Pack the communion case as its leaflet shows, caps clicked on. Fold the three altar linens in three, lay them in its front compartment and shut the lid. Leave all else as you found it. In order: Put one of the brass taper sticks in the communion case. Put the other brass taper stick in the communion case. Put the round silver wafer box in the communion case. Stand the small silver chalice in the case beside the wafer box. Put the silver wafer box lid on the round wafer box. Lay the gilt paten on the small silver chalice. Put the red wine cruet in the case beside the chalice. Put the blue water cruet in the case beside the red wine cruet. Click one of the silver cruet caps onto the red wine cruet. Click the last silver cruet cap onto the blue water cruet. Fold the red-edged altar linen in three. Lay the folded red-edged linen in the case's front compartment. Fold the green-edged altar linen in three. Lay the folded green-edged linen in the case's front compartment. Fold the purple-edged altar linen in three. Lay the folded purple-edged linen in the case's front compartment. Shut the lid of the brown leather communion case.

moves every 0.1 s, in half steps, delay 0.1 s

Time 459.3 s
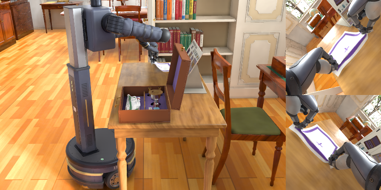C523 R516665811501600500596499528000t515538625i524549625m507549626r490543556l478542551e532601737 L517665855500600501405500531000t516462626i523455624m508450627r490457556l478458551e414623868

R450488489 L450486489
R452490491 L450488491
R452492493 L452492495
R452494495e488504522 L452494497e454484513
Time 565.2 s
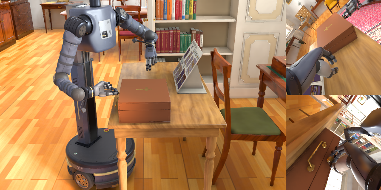C523 R460660637599510500500500600005t515534624i525563626m506546621r490543556l478542551e373654678 L507652719500600500496500600016t515468624i524438625m506438625r490460566l479461559e516622821

hold
Rt505512497i497485495m500500501 Lt500503500i500498500m500497500
Rt502505499i498493498 Lt500511500i500489500m500489500
Rt500499500i500501500m500500499 Lt500519500i500481500m500481500
Rt500498500i500502500m500502499 Lt500523500i500477500m500477500
Rt500497500i500503500m500504500 Lt500517500i500484500
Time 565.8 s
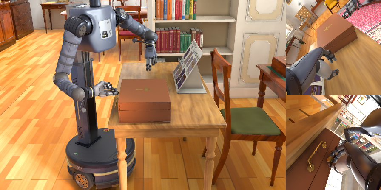C523 R460660637599510500500500600008t515533624i525565626m506546621r490543556l478542551e373654678 L507652719500600500496500600045t515483624i524423626m506423625r490460566l479461559e516622821

Rt500497500i500503500m500505501 Lm500492500
Rt500491500i500507499m500517503r500498502l500499501
Rt500484500i499514499m500521503r500497504l501498505
Rt500477500i499520499m501529503r500498506l500499504
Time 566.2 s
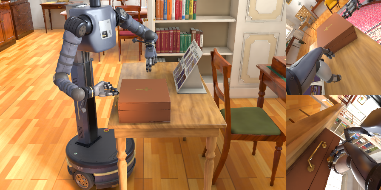C523 R460660637599510500500500600024t515526624i525570626m506559623r490541557l478541552e373654678 L508652719500600500496500600070t515496624i524411626m506411625r490460566l479461559e516622821

Rt500481500i499516500m501525502l501498504
Rt500489500m501517501l501498503
Rm500508500r500500502l501499503
Rr500500502
